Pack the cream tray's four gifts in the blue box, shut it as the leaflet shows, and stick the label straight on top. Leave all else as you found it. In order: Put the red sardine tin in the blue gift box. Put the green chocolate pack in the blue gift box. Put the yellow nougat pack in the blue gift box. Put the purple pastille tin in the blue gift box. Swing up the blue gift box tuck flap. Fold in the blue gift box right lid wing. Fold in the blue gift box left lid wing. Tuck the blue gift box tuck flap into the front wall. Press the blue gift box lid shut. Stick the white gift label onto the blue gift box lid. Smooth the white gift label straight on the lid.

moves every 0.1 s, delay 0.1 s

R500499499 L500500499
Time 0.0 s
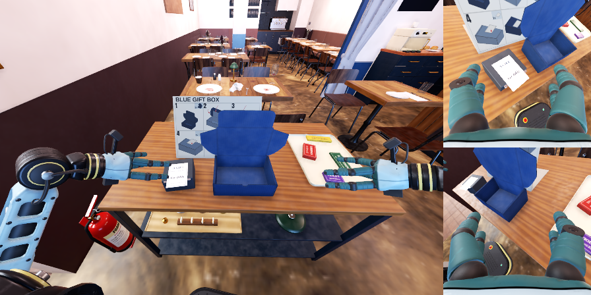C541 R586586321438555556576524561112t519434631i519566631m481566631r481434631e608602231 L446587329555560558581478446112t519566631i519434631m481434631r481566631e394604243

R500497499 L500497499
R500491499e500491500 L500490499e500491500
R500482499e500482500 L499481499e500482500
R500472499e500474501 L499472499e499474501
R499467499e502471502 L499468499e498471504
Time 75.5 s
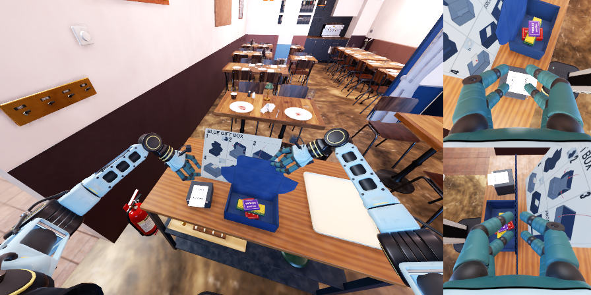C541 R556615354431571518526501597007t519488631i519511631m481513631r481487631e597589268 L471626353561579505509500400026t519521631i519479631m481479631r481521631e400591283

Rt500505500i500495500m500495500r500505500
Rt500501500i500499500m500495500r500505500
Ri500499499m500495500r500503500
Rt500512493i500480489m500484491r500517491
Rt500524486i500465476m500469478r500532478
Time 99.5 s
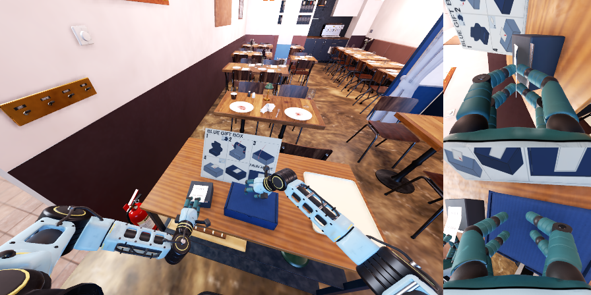C541 R536655349464587535591540493027t519478631i519521631m481531633r481479631e590602261 L469658337509536593496593465000t519506631i519492631m481492631r481505631e402594283

R518493501m500492498 L530465504500503500500
R519494501m500495499 L546477499503504499500e524507516
R520495501 L557486495505505499500e537516517
R520495501 L564494492506506499500e546522516
R520495501 L566497490507506499500e550524512
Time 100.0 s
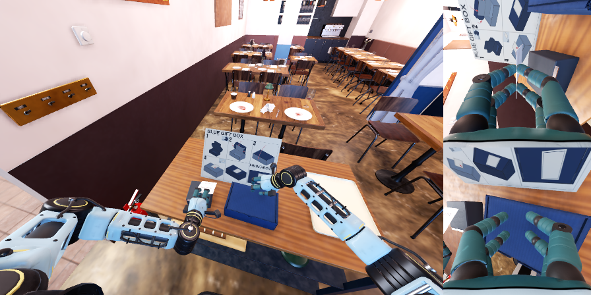C541 R544652350464587535591540493027t519478631i519521631m481521631r481479631e595600260 L486645339514535593495594465000t519506631i519492631m481492631r481505631e411595289

R519495501 L566499489506506499500e552522509
R519495501 L566500489506506498500e554520505
R519495500 L566502489505506498500e556518501
R519495500 L566504489505505499500e557516498
R519495500 L565505489505505499500e558513494
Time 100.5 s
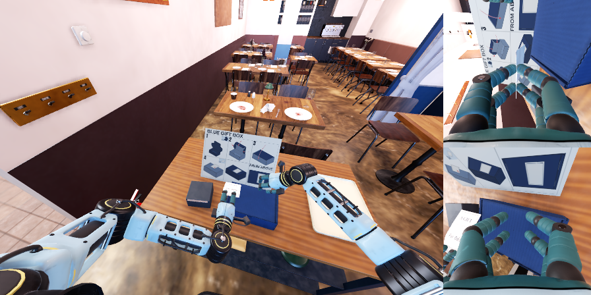C541 R552650351464587535591541493027t519478631i519521631m481521631r481479631e597599259 L512644335521527594495596473000t519506631i519492631m481492631r481505631e429602291

R518495501 L562506490504505499500e556510491
R514495501 L551505491503504499500e546506491
R510496500 L537504493502503499500
L520502496
hold
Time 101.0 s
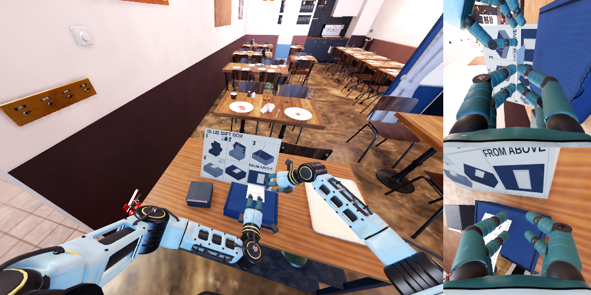C541 R559648351464587535591541493027t519478631i519521631m481521631r481479631e599597258 L536646332526521594494598480000t519506631i519492631m481492631r481505631e451607288

R499499500
hold
hold
hold
hold
L498500499
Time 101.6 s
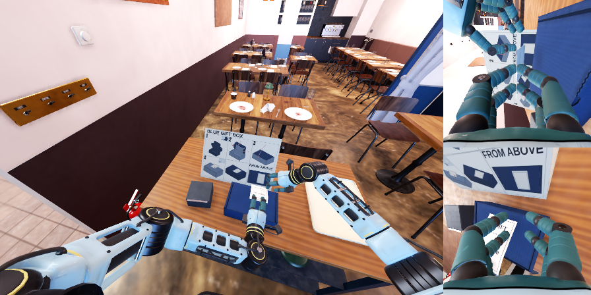C541 R559648351464587535591541493027t519478631i519521631m481521631r481479631e600597258 L538647332527521594494598480000t519506631i519492631m481492631r481505631e453607287

hold
hold
L498499499
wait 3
R491500500 L499502500499500500500
R482502502500501500500 L498505501498500501500
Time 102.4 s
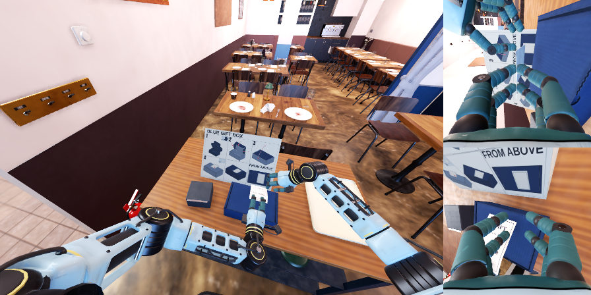C541 R559648351464587535591540493027t519478631i519521631m481521631r481479631e600597258 L538647332527521594494598480000t519506631i519492631m481492631r481505631e452607288

R469505504 L498512502495500501500
R460509505e481505513 L497518503492500502500
R458512505e479505513 L497521503491500502500
R462515503 L498520501492501503500
R473517501501501500500 L498514499494501502500
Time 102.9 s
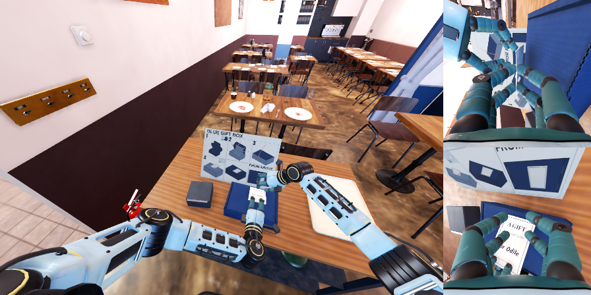C541 R547651353464587535591540492027t519478631i519521631m481521631r481479631e594599262 L538652333527528592492596473000t519506631i519492631m481492631r481505631e453607287

R483518499 L499507498
R491516499
R496514499500500500500
R498510499
R499507499
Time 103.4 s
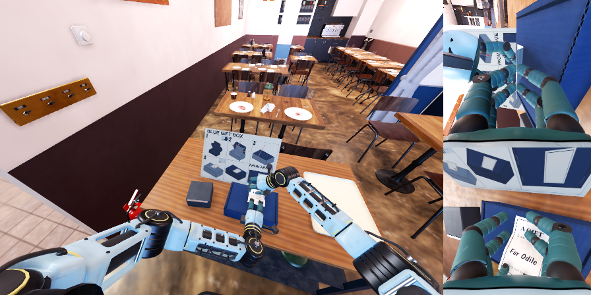C541 R540658354465586536591541492027t519478631i519521631m481520631r481479631e588601264 L538656333527534590490594468000t519506631i519492631m481492631r481505631e453608287

R498506498m500503501
Rm500505502
Rm500507503
Rm500508503
Rm500510503
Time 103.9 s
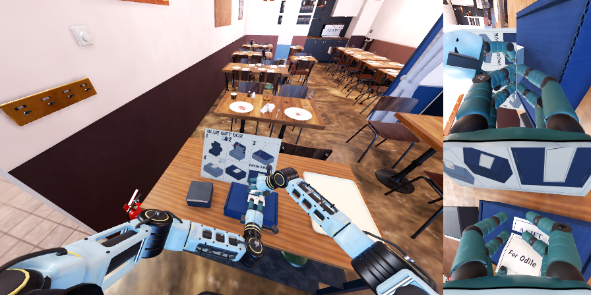C541 R540659354465587535591540492027t519478631i519521631m481516629r481479631e588602264 L537656333527534590490594468000t519506631i519492631m481492631r481505631e453608287

Rm500511504 Li500503499m500503499r500496498
Rm500512504 Lt500499500i500501500m500501500r500499500
Rm500513504 L499499500t500501500i500499500m500499500r500501500
Rm500514504 Lt500504500i500497500m500497500r500503500
Rm500515504 L499500500t500506500i500495500m500495500r500505500
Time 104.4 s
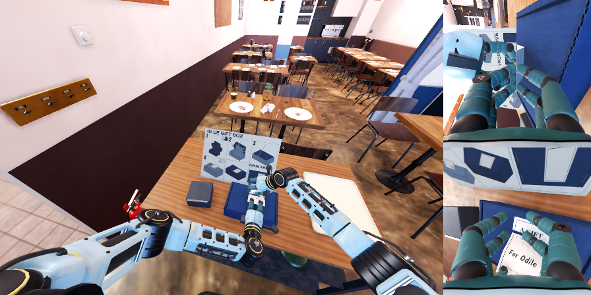C541 R540659354465587535591540492027t519478631i519521631m481516629r481479631e588602264 L538656333527534590490594468000t519506631i519492631m481491631r481506631e453608287

Rm500516504 Lt500514500i500490500m500489500r500515500
Rm500517504 Lt500514499m500492500r500516499
Rm500518505 Lt500512499r500515499
Rm500519505 Lt499507499r500510499
Rm500519504 Li500501500m500501500r500503499
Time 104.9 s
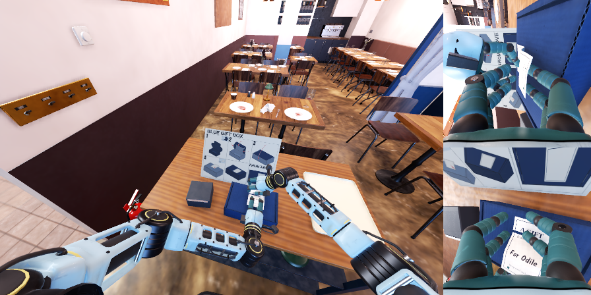C541 R540659354465587535591541492027t519478631i519521631m481517630r481479631e588602265 L538656333527534590490594468022t519521630i519482631m481482631r481521631e453608287

Rm500520504 Lt500500501i500503499m500503499r500496499
R501506500m500520504 L499501498t500499500i500501500m500501500r500497500
Rm500521504 L498501496t501501500i500498500m500498500r500500501
Rm500522504 L497501493
Rm500523504 L496500489
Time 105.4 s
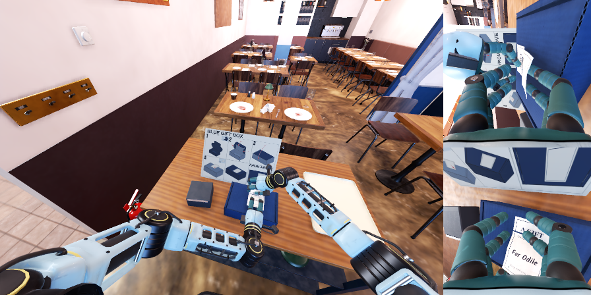C541 R540659355465587535591541492027t519478631i519521631m481517630r481479631e588602265 L538656333527534590491594467023t519522630i519483631m481483631r481522630e453608287

Rm500524504 L495501485r500501500
R500506500m500525504 L494500482i500499500m500499500
R500506499m500526503 L492499482r500498499e494501499
R499506500m500527503 L489498487t500499500i500496500m500496500
R491505503 L480493493t499500501i500496500
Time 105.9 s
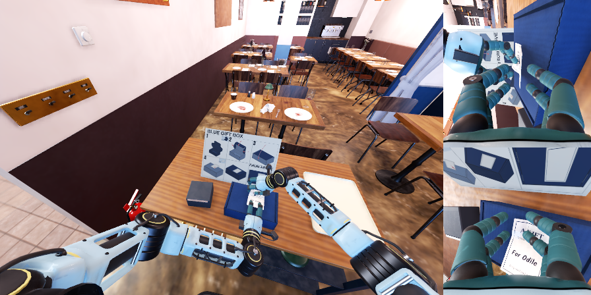C541 R540659355465587535591541492027t519478631i519521631m481518631r481479631e588602265 L536656327527534590490594468026t519523630i519480631m481480631r481524631e451609286

R484504507m500527503 L469488498
R482504509 L461484502r500500501
R488506509 L457483505t500501500e459489510
R502508503m500517503 L456483507e459487510
R518509497m500513503 L456483507e459485508
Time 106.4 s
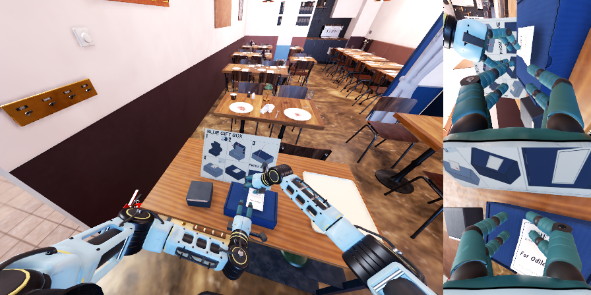C541 R536658358466587534591539491027t519478631i519521631m481530631r481479631e584601269 L521651326527534590490594467031t518523631i519477631m481477631r481524631e434606291

R530509491m500512503 L458484507e459484504
R534507484m500515503 L461483505e461483502
R522506471 L468485503
R505505462 L477489501
R485505471 L486494501
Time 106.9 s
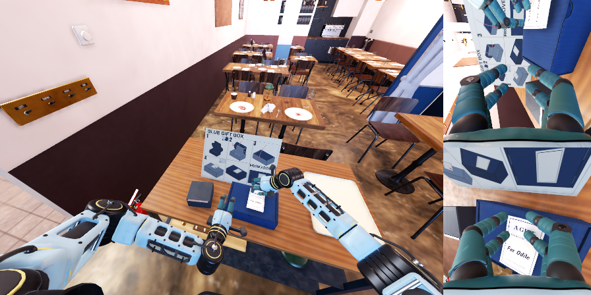C541 R545658352465587535591540492027t519478631i519521631m481519631r481479631e592602261 L506644327527534590490594467031t519524631i519477631m481477631r481524632e420600290

R471506487e493505499
R463507500
R460508503
R465510489m500510502
R474510473m500507502
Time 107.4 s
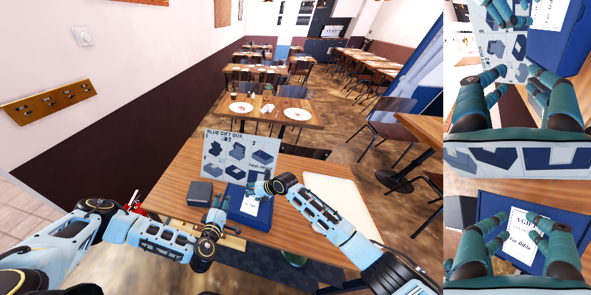C541 R535658347466587535592539492027t519478631i519521631m481529632r481479631e590604261 L502643328527534590490594468031t519524631i519477631m481477631r481524632e416598291

R495510466m500505502
R515510470m500506502 L500499499
R530508478m500508503
R534506485m500512503e524493481
R527504491
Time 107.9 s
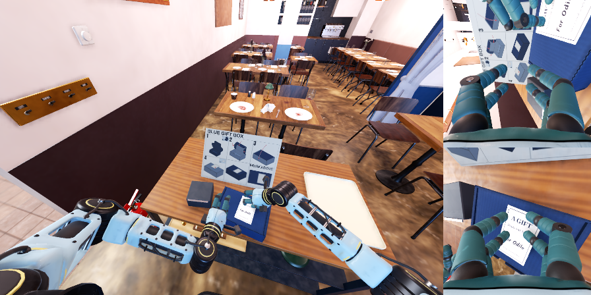C541 R535659337465587536591540492027t519478631i519521631m481517631r481479631e595606253 L502643328527534590491594468031t519524631i519477631m481477631r481524632e417598290

Rm500518503
Rm500519503
Rm500520503
Rm500521503
Rm500522503
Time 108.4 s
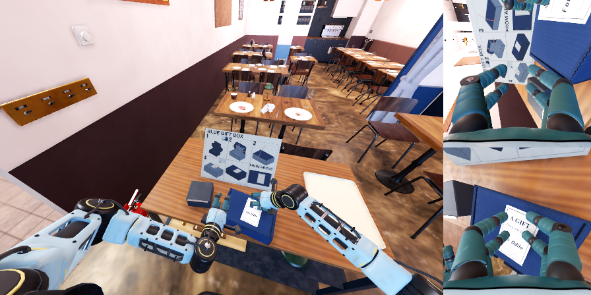C541 R541659335464586535591541492027t519478631i519521631m481516631r481479631e599604250 L502643328527534590491594468031t519524631i519477631m481477631r481524632e417598290

Rm500523503
Rm500524503 L502500499
hold
Rm500525503
Rm500526502 L502500500
Rm500527502
hold
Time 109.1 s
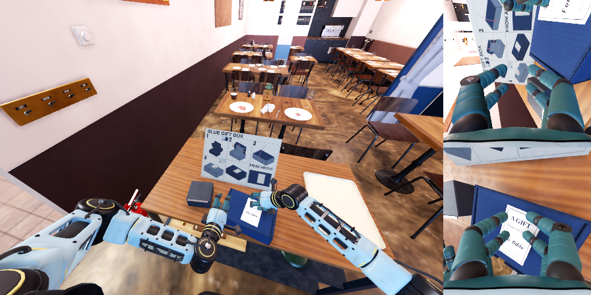C541 R540659335464586535591541492027t519478631i519521631m481518630r481479631e600604250 L503643328527534590491594468031t519524631i519477631m481477631r481524632e417599290

R503505498m500525502
L501501497t500496500i500505500m500504500r500494499
L501504490
Rm500525503 L502509479t500496500m500504500r500494499
L504516463t500496500i500505500m500504500r500495500e510516489
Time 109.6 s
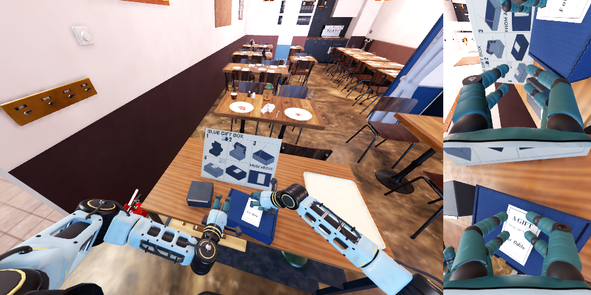C541 R541659335464586535591541492027t519478631i519521631m481520630r481479631e600604250 L503644326527534590490594468024t519521631i519480631m481480631r481519631e418599290

R503504498m500526503 L507524450t500496500i500504500m500504500r500496500e516522485
L512531446500501500500t500496500i500505500m500504500r500496500
L519535450500503500500t500496500i500505500m500504500r500496500
R503504498 L527538464500505500500t500496500i500505500m500504500r500496500
L534539478500507500500t500496500i500505500m500504500r500496500
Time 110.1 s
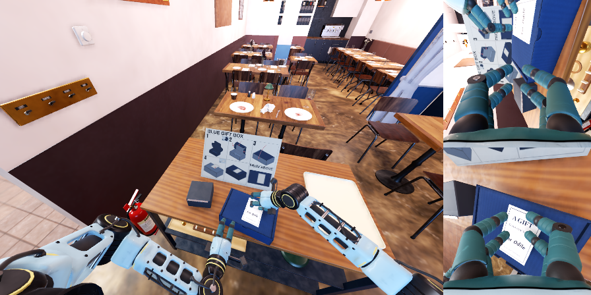C541 R541659335464586535591541492027t519478631i519521631m481521630r481479631e600604250 L507655307528533590490594468012t519515631i519487631m481485631r481513631e424608283

L538539491499508500500t500496500i500503500m500504500e534512492
R503504498m500525503 L537535500499509501500t500499500i500502499m500502499
L530526508t500498499i500505498m500505498r500495498
L520517514t500499499i500502499m500502499r500498499
R503504498 L511509514499502500500t500498499i500504499m500504499r500496498
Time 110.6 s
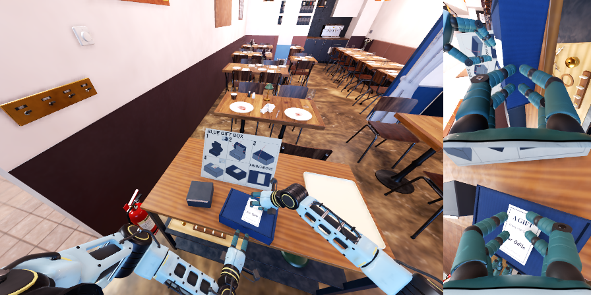C541 R540659335464586535591541492027t519478631i519521631m481521631r481479631e599604250 L522671305537533587486594470002t519510630i519492630m481491630r481508630e440614279

R503504499 L506504511
R504504501500499499500 L505501507499500500500
R505504504500498499500 L506500506499498500500t500499500m500501500r500499500
R507504508500496499500 L508500508499496500500
R508504513500495500500 L511500511500495500500
